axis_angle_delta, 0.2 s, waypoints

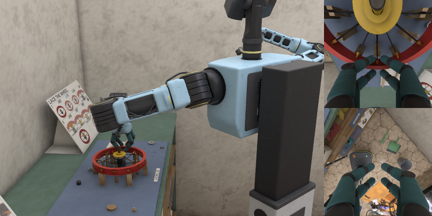R 332 -340 333, 0 0 -100, 1 -100 0, 13, tips 19 -14 131, 19 15 131, -19 15 131, -19 -14 131. L 509 247 93, 16 -14 -98, 65 76 0, 9, tips 18 12 131, 19 -13 130, -19 -12 130, -19 12 130. Base. Camera -688 904 683, 77 -56 -30, -59 -81 -2

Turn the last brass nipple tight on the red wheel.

right position: 0.0 0.0 0.0; rotation: -0.15 -0.99 0.07 0.1; thumb: 0.0 0.1 0.0; index: 0.0 0.0 0.0; middle: 0.0 -0.1 0.0
left position: -0.4 -0.9 -0.2; rotation: 0.72 -0.61 -0.33 30.4; gripper: 0.7; thumb: 0.0 0.0 0.1; index: 0.0 0.0 0.1; middle: 0.0 -0.1 0.1; ring: 0.0 0.1 0.1
base: 0.0 0.0 0.0
